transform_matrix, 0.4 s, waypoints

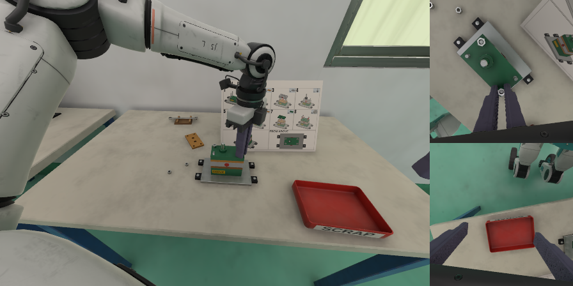R 400 -259 273, 0 1 -100, 0 100 1, 128. L 498 95 120, 0 0 -100, 97 -26 0, 12. Base. Head 24 38. Camera 149 35 429, 72 32 -62, 40 -92 0
right matrix: -1.000 0.000 -0.004 0.400 0.000 1.000 0.008 -0.259 0.004 0.008 -1.000 0.273; gripper: 0.128
left matrix: 0.256 0.967 0.005 0.498 0.967 -0.256 0.000 0.095 0.001 0.004 -1.000 0.120; gripper: 0.012
base: 0.000 0.000 0.000
head: 0.414 0.668

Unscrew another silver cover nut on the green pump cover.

left matrix: -0.016 1.000 0.001 0.497 1.000 0.016 -0.001 0.094 -0.001 0.001 -1.000 0.120; gripper: 0.027
head: 0.412 0.667
